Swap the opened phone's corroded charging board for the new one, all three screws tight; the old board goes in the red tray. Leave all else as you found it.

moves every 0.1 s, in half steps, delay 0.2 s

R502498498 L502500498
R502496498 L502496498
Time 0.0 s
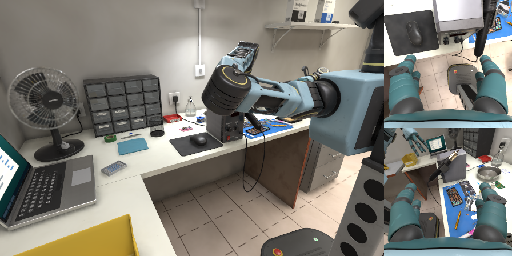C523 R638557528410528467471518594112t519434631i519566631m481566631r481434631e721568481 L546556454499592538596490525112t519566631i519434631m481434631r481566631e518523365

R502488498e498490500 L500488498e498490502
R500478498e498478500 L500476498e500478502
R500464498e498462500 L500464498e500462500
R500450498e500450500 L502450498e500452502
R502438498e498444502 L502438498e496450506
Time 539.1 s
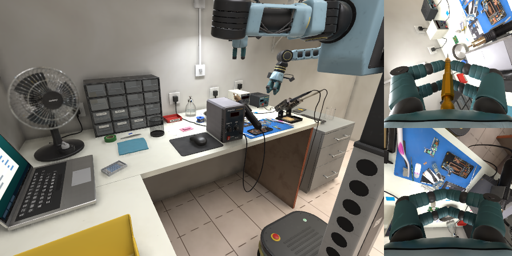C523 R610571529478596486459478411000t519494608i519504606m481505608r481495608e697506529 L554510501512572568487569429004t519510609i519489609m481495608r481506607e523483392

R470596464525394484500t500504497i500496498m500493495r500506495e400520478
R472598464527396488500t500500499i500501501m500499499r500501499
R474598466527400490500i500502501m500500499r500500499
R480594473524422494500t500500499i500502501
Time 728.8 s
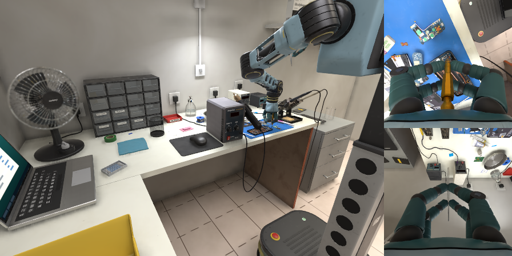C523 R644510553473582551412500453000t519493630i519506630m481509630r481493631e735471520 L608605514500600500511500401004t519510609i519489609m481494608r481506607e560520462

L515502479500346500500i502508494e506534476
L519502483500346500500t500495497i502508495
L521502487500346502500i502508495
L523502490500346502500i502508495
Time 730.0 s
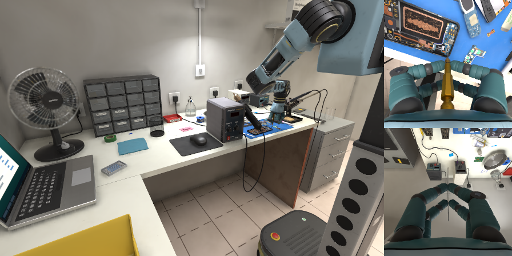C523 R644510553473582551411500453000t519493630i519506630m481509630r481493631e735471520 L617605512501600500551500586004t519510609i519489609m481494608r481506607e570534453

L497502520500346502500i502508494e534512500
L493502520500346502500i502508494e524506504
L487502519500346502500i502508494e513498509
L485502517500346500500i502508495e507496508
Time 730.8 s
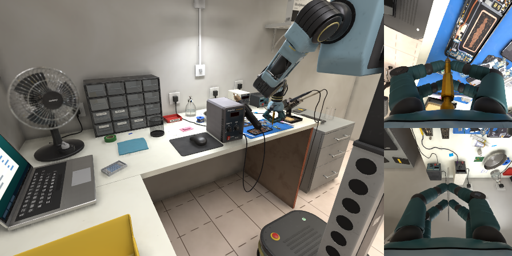C523 R644510553473582551412500453000t519493630i519506630m481509630r481493631e734471520 L615605519500600500410500543004t519510609i519489609m481494608r481506607e576536454

L478502495500372500500i502508494e490502493
L486502495500416500500i502508495
Li502508495
Li502508495
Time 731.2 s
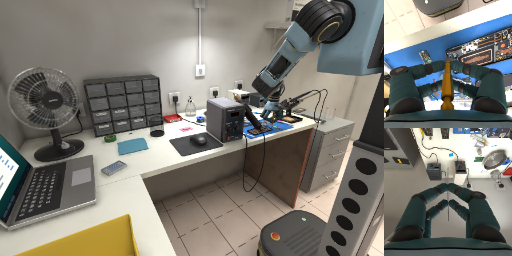C523 R644510553473582551412500453000t519493630i519506630m481509630r481493631e735471520 L612605519500600500403500478004t519510609i519489609m481494608r481506607e574536453

Li502508494
Li502508494
L500502498502506500500t500495496i502508494
L506502498502546500500i502509494m500507495
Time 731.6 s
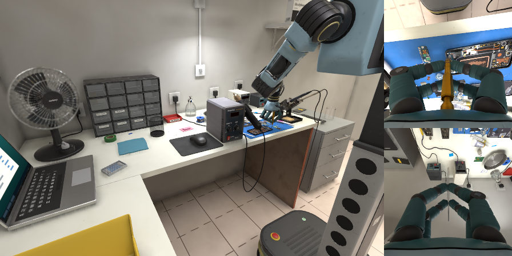C523 R644510553473582551412500453000t519493630i519506630m481509630r481493631e735471520 L611605519500600500406500467004t519510609i519489609m481494608r481506607e574536453

L514502499502590500500i502509494
L520502497500626500500i502509494
L522502495500644500500i502509494
L521502491500650500500i502508494
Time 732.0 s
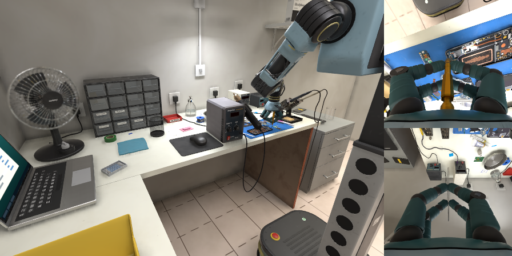C523 R644510553473582551411500453000t519493630i519506630m481509630r481493631e735471520 L612605519500600500400500493004t519510609i519489609m481495608r481506607e574536454

L519502485500652500500i502508494
L517502481500654500500i502508494
L513502477500654500500i502508494
L508502475500654500500i502508494
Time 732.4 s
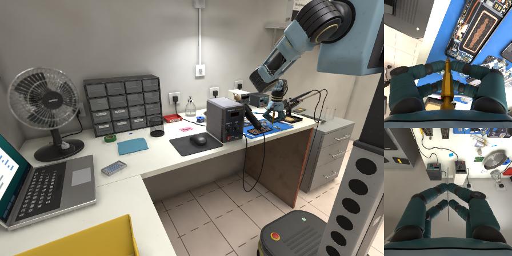C523 R644510553473582551411500453000t519493630i519506630m481509630r481493631e735471520 L616605517500600500434500575004t519510609i519489609m481495608r481506607e572531458

L502502474500654500500i502508494
L498502472500654500500i502508494
L494502472500652498500i502509494
L488502475500652498500i502509494
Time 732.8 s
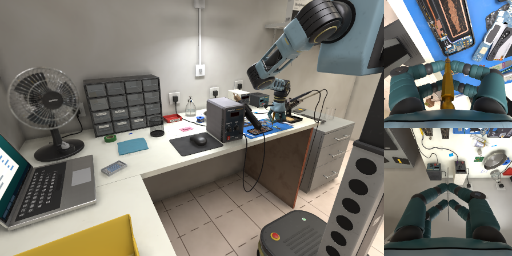C523 R644510553473582551412500453000t519493630i519506630m481509630r481493631e735471520 L617605514499600500511500599004t519510608i519489609m481495608r481506607e568528460

L484502477500652500500i502508494
L481502481500654500500i502509494
L477502485498654500500i502509494
L475502490498654500500i502509494
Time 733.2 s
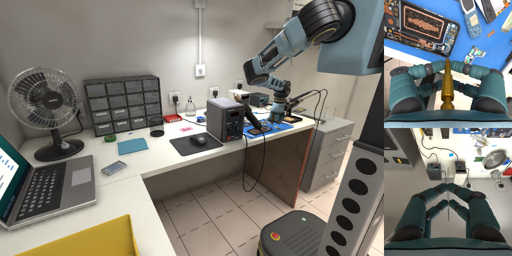C523 R644510553473582551412500453000t519493630i519506630m481509630r481493631e735471520 L616605511500600501574500567004t519510608i519489609m481495608r481506607e564525461

L474502494498654500500i502509494
L474502500500654500500i502509494
L476502504500652500500i502508494
L477502510500652500500i502508494
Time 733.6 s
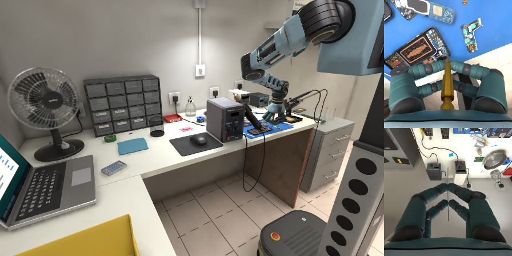C523 R644510553473582551412500453000t519493630i519506630m481509630r481493631e735471520 L612605510500600500598500479004t519510608i519489609m481495608r481506607e560518463

L479502513498652500500i502509494
L483502517498654500500i502509494
L487502519500654500500i502508494
L493502520500654500500i502508494
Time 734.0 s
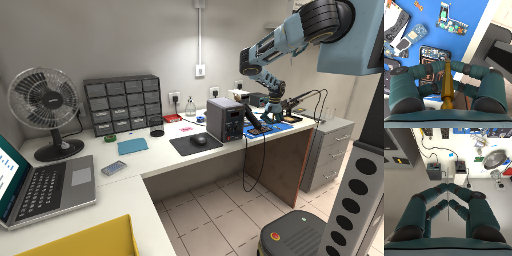C523 R644510553473582551411500453000t519493630i519506630m481509630r481493631e735471520 L609605512500600500551500414004t519510608i519489609m481495608r481506607e559514465

L497502520500646500500i502509494
L499502516500608500500i502509494
Li502509494
Li502509494
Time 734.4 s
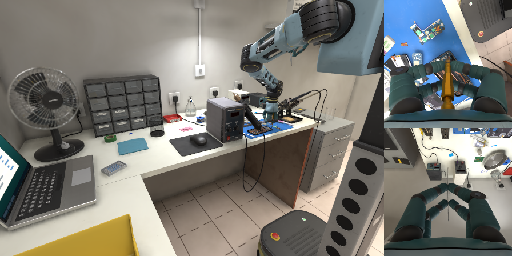C523 R644510553473582551411500453000t519493630i519506630m481509630r481493631e735471520 L608605515501600500483500402004t519510608i519489609m481495608r481506607e561512467

L500502498i502509494
Li502509494
Li502509494
L500498498500500500500i502509494
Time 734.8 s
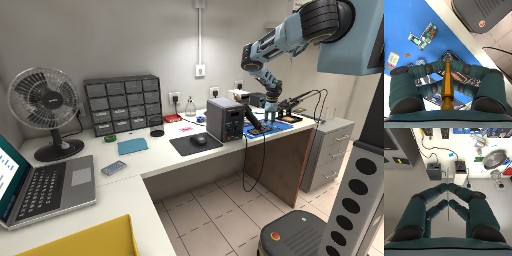C523 R644510553473582551411500453000t519493630i519506630m481509630r481493631e735471520 L608605516501600500465500406004t519510608i519489609m481495608r481506607e562511468

Li502509494
Li502509494
L498500498i502509494
Lt500497498i502505496m500504497r500496497
L500502496t500499500i500501500m500501500r500499500
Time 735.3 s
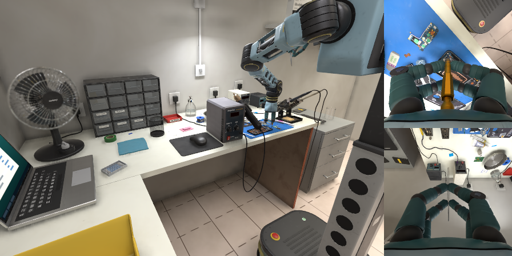C523 R644510553473582551411500453000t519493630i519506630m481509630r481493631e735471520 L608605516501600500465500406004t519510608i519489609m481495608r481506608e562511468

L500504496500498502500t500502500i500498500m500498500r500502500
Lt500504500i500496500m500496500r500505500
L498504494500480502500t500504499i500496499m500495499
L497502486500438500500
L499502478500396500500t500501500i500499500m500495500r500504500
L500502474500366500500m500496501r500504501
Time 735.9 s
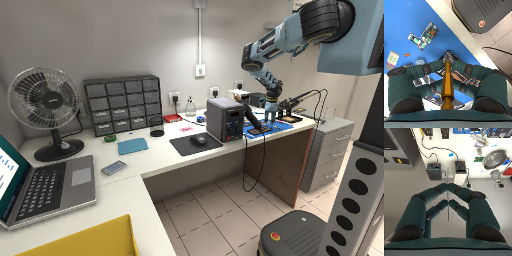C523 R644510553473582551411500453000t519493630i519506630m481509630r481493631e735471520 L608605516500600500470500405012t519514608i519485609m481490608r481510608e562512468

L504504474500352502500
L508502475500348502500
L513504477500348502500m500499501
L517502479500348500500
